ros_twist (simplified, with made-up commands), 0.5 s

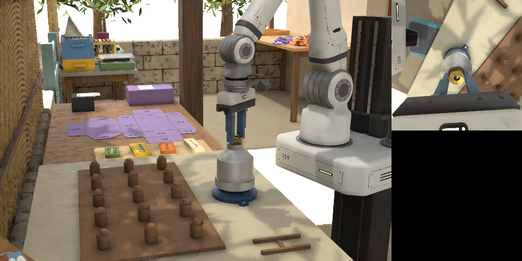R 390 -2 155, 0 0 -100, 95 33 0, 36. Camera 1128 961 511, -52 -81 -27, -84 54 -1

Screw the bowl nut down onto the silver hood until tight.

twist: {linear: {x: -0.001, y: 0.000, z: -0.001}, angular: {x: 0.00, y: 0.00, z: -2.01}}
gripper: {position: 0.025}
